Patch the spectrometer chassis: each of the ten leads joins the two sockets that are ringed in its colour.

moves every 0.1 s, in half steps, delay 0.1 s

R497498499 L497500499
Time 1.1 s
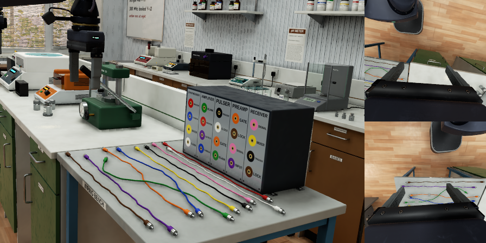C512 R442538509500600500440500580110e375491471 L333533634500600500439500580110e271492591

B502498499
B509492497
B518483495
B526475492
B534468490
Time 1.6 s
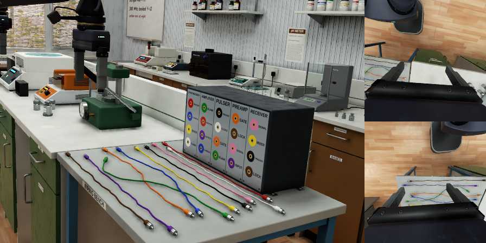C512 R450537506500600500441500581110e383491469 L343533633500600500441500580110e281492590

L505498497 B539464488
B544459487
B547456486
R501500497 B548454485
B548455485
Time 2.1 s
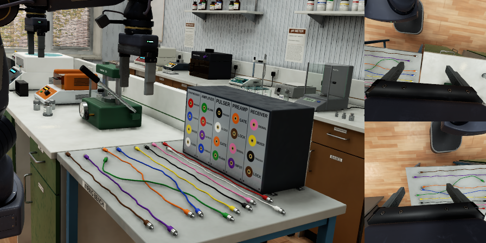C512 R482538495500600500445500583110e412491462 L381533628500600500445500583110e316492588

B545458486
B540462488
B534468490
B528474492
B520481494
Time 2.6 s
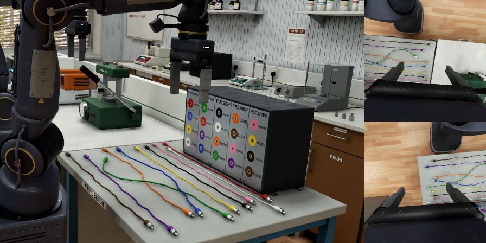C512 R507538485500600500448500586110e434491455 L412532621500600500448500586110e343492585

B511490496
hold
hold
hold
hold
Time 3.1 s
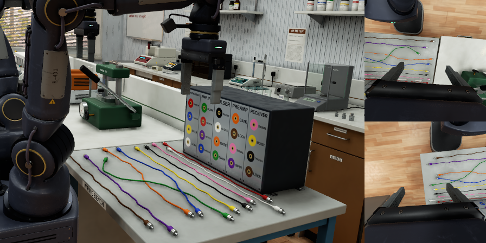C512 R511537483500600500449500586110e440491453 L418532620500600500449500586110e351492584

hold
hold
hold
hold
R497506499e500508500 L497506499e500508500
R497520499e500522500 L497520499e500522500
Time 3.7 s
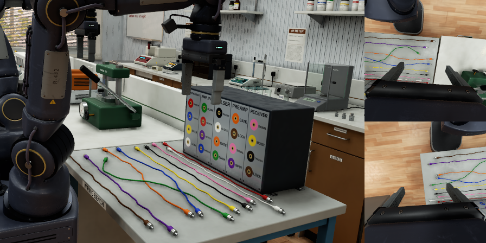C512 R512538483500600500449500586110e441491453 L419533620500600500449500586110e351492584

R497536499e500536500 L497536499e500536500
R499546498e500542500 L499548498e499542498
R499554498e498544501 L499554498e499544498
R497548499e498542501 L497548499e498542501
R498542501e500542500 L497540499e500542500
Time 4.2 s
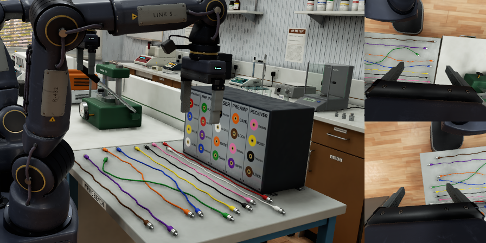C512 R512550483500600500449500586110e441500453 L419545620500600500449500586110e351501584

R498536501e500542500 L498536501e500540500
R497540499e500542500 L498540501e500542500
R497540499e500542500 L497542499e500542500
R499536498e502542499 L497536499e500542500
R499522498e502538499 L499522498e503536503
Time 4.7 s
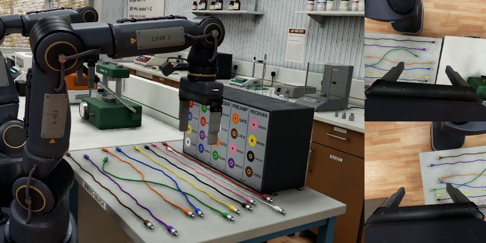C512 R512561483500600500449500586110e441512453 L418556620500600500449500586110e351512584

hold
hold
hold
hold
hold
R507504510500494500460 L509506509502510504460
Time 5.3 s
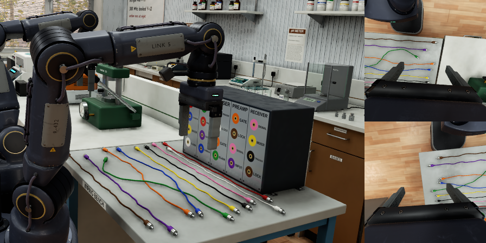C512 R512563483500600500449500586110e441516453 L419558620500600500449500586110e352517584

R518510520501486497460 L522514519506520508460
R530516530501480497460 L536522525508526512460
R534518535500476496460 L541524527508532512500
R538518540500472496460 L543526531509534514460
R537518542502470495460 L543526531509536514460
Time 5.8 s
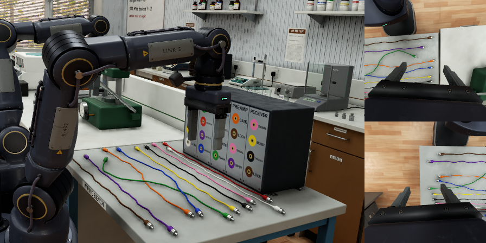C512 R519566490502600500436501577070e451519453 L427562626491599506470491595083e363516592

R537520542502472495460 L544526533509536514460
R539520541500472496460 L544526533509536514470
R540520543500472496471 L544526533509534514500
R537518542502472495500 L543524531509534514500
R537518542502470495500 L544524533509536514500
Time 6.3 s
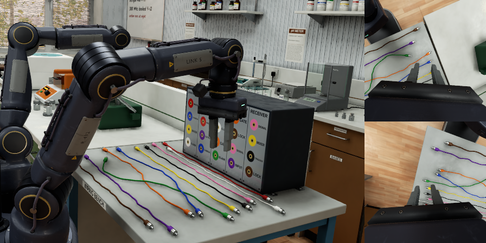C512 R529571501505600502419503559022e463523455 L438569634483597517500483599031e375518597

R536518540502472495500 L544524533509534514500
R537520542502472495500 L546526532510534513500
R536520540500472496500 L546524532510536513500
R536520540500472496500 L546524532509536514500
R537518542502472495500 L546524534509534514500
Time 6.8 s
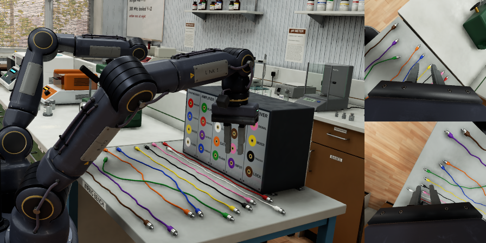C512 R540577512508600505407506535021e475529460 L451576643478592531535478591031e388521602

R539518541502472495500 L546526534509534514500
R537518542502472495500 L544524533509534514500
R537520542500472496500 L546524534509536514500
R538520544500472496500 L548524533510536513500
R538520544502470495500 L548526533510536513500
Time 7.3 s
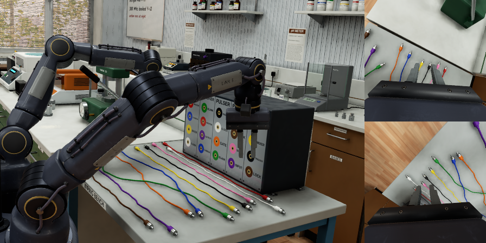C512 R551583525510599508401510507021e488539470 L465583653478586546568479570031e403528606

R537518542502470495500 L548524533509536514500
R536518540502472495500 L547524531509536514500
R537520542501472493500 L548524533509536514500
R536524540502472495500 L548524533509536514500
R534526539500472496500 L546526532509534514500
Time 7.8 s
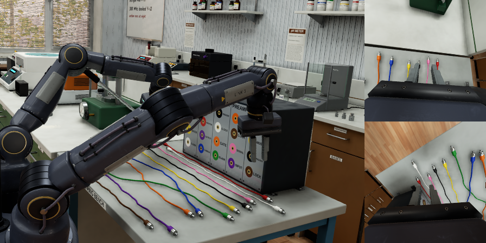C512 R562588537512598513403514480021e496548483 L479590662485579559589485542031e413534609

R529534535500472496500 L540532530510534513500
R525544530502472495500 L538538529510536513500
R519550522502474495500 L530544526509534514500
R514552516500476496500e516536506 L524550524509534514500
R509548509500484496500e517530499 L515554522507526510500
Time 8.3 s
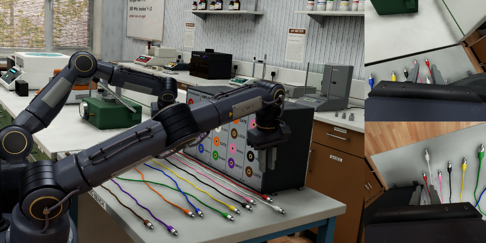C512 R570600545512598516412518456021e501558490 L489601670496573569599496511031e418540611

R504538505501492497500 L506550517503518507500
R501520502 L500530509
R498506501
hold
hold
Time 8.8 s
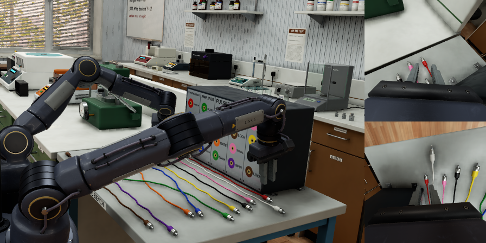C512 R571607546512598517415519451021e502560489 L491610673500571571600500499031e419542613

L499498498
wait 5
R497496497 L496496500
R495496498
hold
hold
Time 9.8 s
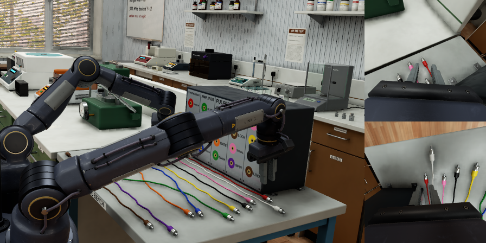C512 R571607546512598517415519451021e502560488 L491609673500571570600500500031e419542613

hold
R502520504500496500500 L497510517
R504542509500492500500 L496524535502498499500
R504556509 L497540541502496499500e515536524
R503554507500496500500 L498544534502496499500
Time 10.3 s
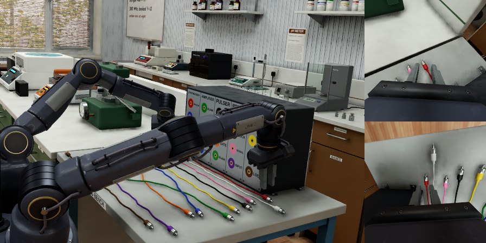C512 R572613548511598518417519448021e503562489 L491613678500571571600500501031e419544614

R501544502 L497540521
R498532501 L498528510
R497514499 L497514503
R497504499
hold
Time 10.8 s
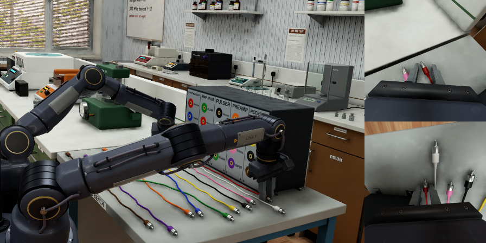C512 R572621548511598518417519447021e505566488 L490621682499570571600500502031e422550618

hold
L497500499500500500469
hold
hold
hold
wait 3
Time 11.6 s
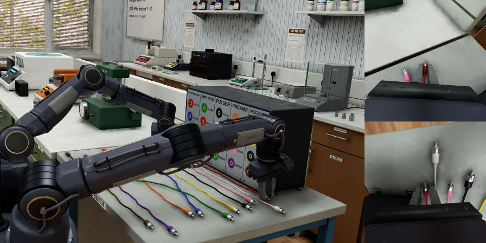C512 R572621548511598518417519447021e505566488 L490621682499570571600500502012e422550618

hold
hold
hold
hold
hold
R497500499500500500479
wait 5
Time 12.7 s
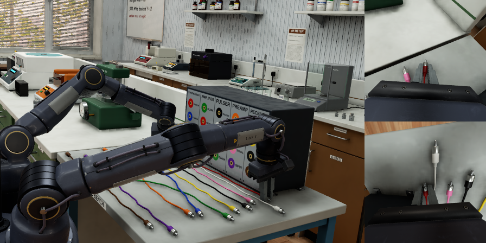C512 R572621548511598518417519447011e505566488 L490621682498570571600500502012e422550618

R497490497 L497490495
R492470497 L493470490
R478452490497500503500 L480452481
R458444482494502507500 L463446469
R442452470493502510500 L454454462
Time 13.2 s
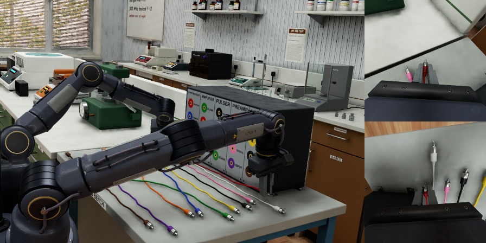C512 R569615547509598516417516447012e502561487 L488614679499570571600500502012e417543615

R425470458494502511500 L451468461
R416492453494502511500e481462431 L458482467
R416510453492502512500 L469490477
R431530461492502512500 L481494487
R452546474494502511500
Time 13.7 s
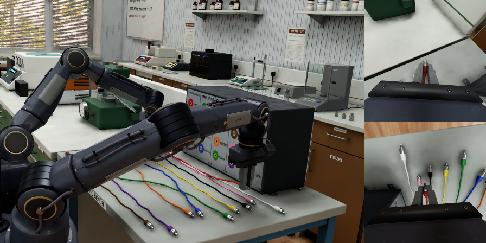C512 R549612536500600510415505448012e497550470 L477608671499570571600500502012e408534612

R476550487497502508500 L497500497
R491542495
R497528497
R497510499500500500500
L498498501
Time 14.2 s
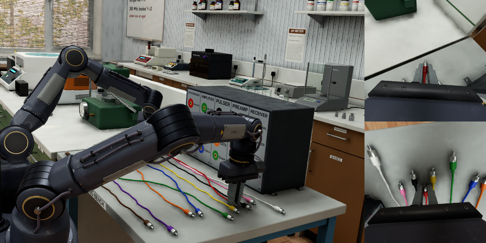C512 R545622533496600508414500449012e498552469 L477608671499570571600500502012e408534612

R498502501
hold
R497498499
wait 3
R500498500500500500510
hold
hold
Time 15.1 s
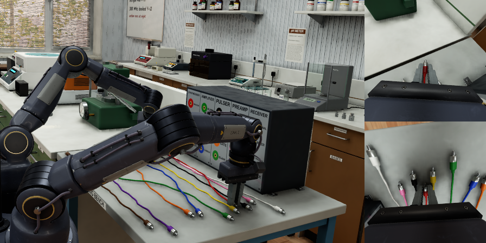C512 R545622533495600508414500449012e498552469 L477608671499570571600500502012e408534612

R497498499
hold
hold
R497500499497500497500
R498500501488500492500
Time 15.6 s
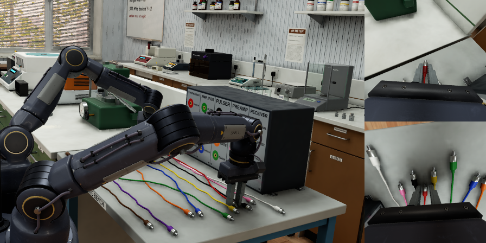C512 R545622533496600507414500449022e498552469 L477608671499570571600500502012e408534612

R496500502482500489500
R496500502474500486500
R496496502469500481500
R497494503468500479500
R496494502467500480500
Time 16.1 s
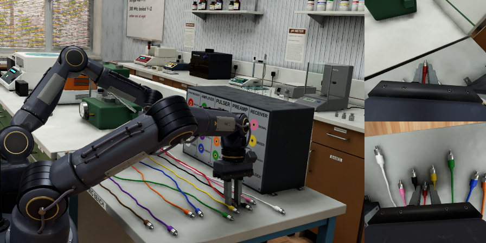C512 R545622534509599486414500449022e497549477 L477608671499570571600500502012e408534612

R497496499467500480500
R499496498467500480500
R499496498467500482500
R497496499467500482500
R497496499469500481500e499514549
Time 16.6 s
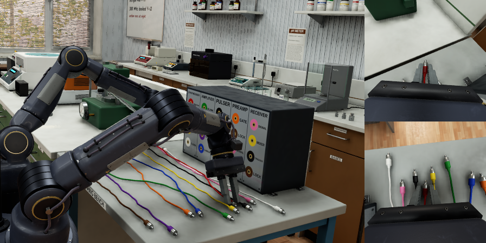C512 R545621534525587457414500449022e495548492 L477608671499570571600500502012e408534612

R496496502469500481500
R498498501475500485500
R498498501482498489500
hold
hold
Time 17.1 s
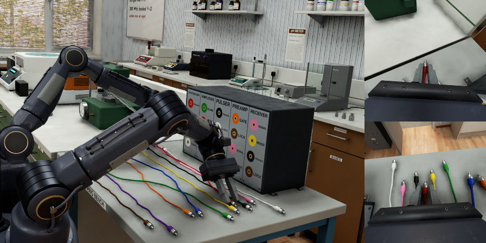C512 R544620535536571439414500449022e493551503 L477608671499570571600500502012e408534612

hold
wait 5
R500502496
R502502495
R500502496
hold
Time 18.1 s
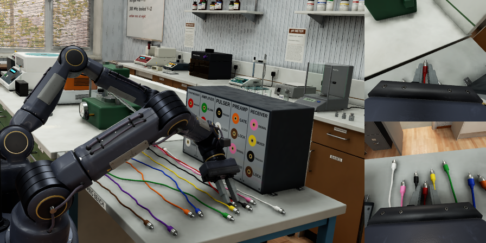C512 R545621534536571439414500449022e493551503 L477608671499570571600500502012e408534612

hold
R498500496500502500478
hold
R499500498500500500500
hold
hold
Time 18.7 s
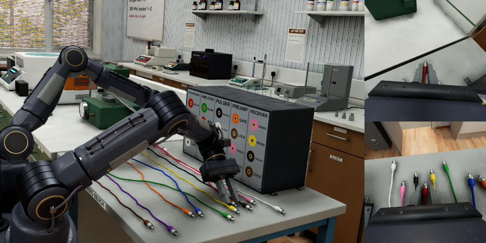C512 R545621534536571439414500449016e493551503 L477608671499570571600500502012e408534612

hold
hold
hold
R496490502502498499500 L500492496
R492468512502492499500 L506478489499502498500
R488450526506484499500 L509468482499508498500
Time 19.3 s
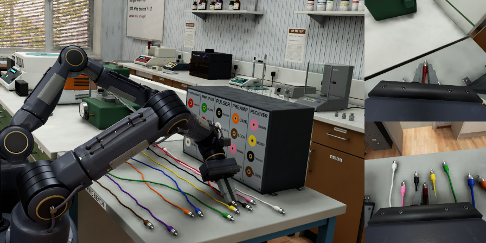C512 R545620535537571440415500448012e493551503 L477607670499570571600500502012e408534612

R484442536510476498500 L510464480498516496500
R483446543512470497500 L512464479498520496500
R482450552512466497500 L515462480498524496500
R480458558512466497500e486480489 L517464479497526495500
R477464564514466496500 L516462477497526495500
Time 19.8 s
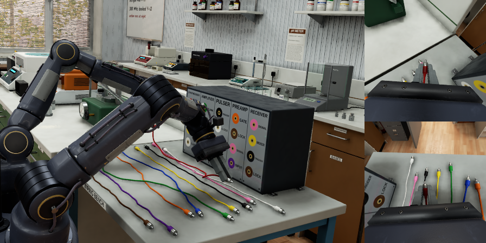C512 R540605548553575461433509426012e487540499 L482597665515571568598496482012e400529610

R477468564514468496500 L514462478496526495500
R476470566513468499500 L514462478496526495500
R475470569513466499500 L514462478497526495500
R475472569514464496500 L516462477497526495500
R474472567514464496500 L516460477497526495500
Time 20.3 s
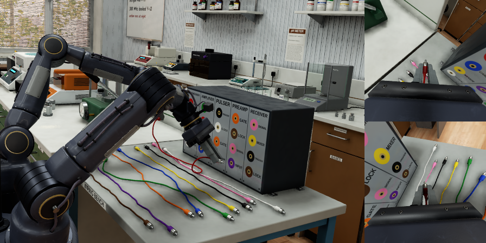C512 R534598565563577485456519412012e484537498 L485588660532572561592491461012e393526608

R473470565514466496500e499498498 L514462478498524496500
R472470568514466496500 L513462476498526496500
R474472567512466497500 L515462475497526495500
R472470568513466499500 L513462476497526495500
R470468569514466498500 L515460475497526495500
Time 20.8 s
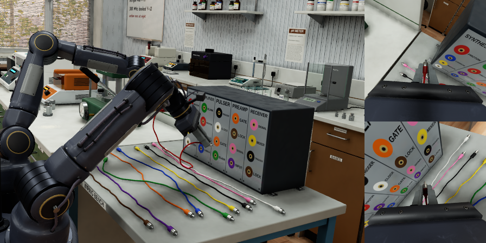C512 R527590584565574515487530406012e482536497 L490578654549572550580487441012e386524608

R471470566514466496500 L515460475497526495500
R471470566514466496500 L515462475497526495500
R469468567512466497500e510512508 L517466475497524495500
R471468566512466497500e513516509 L518468476498524496500
R474472567514466498500e512518512 L521474479498522496500
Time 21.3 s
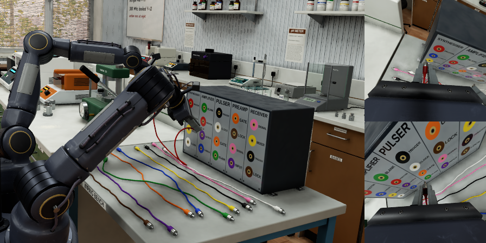C512 R519582603558569543518541410012e483536499 L494568648562570535563482424012e382524608

R475478569514468498500e515522517 L525484486498518496500
R484488569512470497500 L527496492498514496500
R495502566510472498500 L531508495499512498500
R504514556508480498500 L530516499499508498500
R511522543506488499500 L525518502
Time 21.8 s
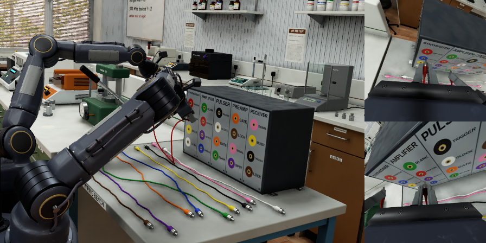C512 R516580623543562565543549424012e487545506 L503568646568569524550479416012e386528614

R513518529 L518512505
R514508516 L515504504500500500500
R510500507 L510498502
hold
R501498497
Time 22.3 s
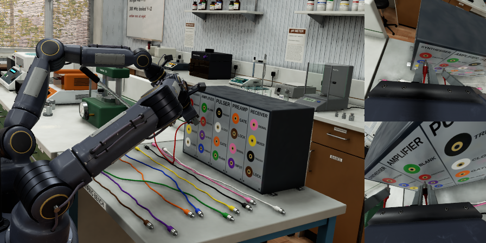C512 R519583628542562567544550426012e488548510 L506570647569569524550479416012e389529615

L499498498
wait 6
L498496496
hold
hold
hold
R504498500 L505500502
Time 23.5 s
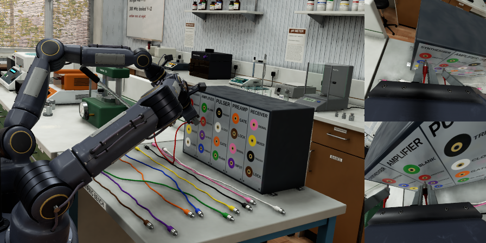C512 R519583628542562567544550426012e489549510 L507570647569569524550479416012e390530615

R512498503 L511500506
R515498504 L514500507
R513498505 L514498507
R512498508 L514498507500498500500
R517498508501500497500 L517496508
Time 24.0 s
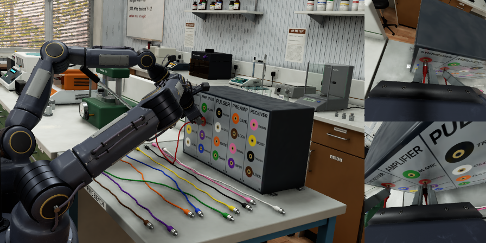C512 R522583629542562567544550426012e489550512 L510570649568569524550479416012e393531617

R523498511501500497500 L523496511
R526498514 L526496514
R523498511 L523496511
hold
R511498504 L511496504
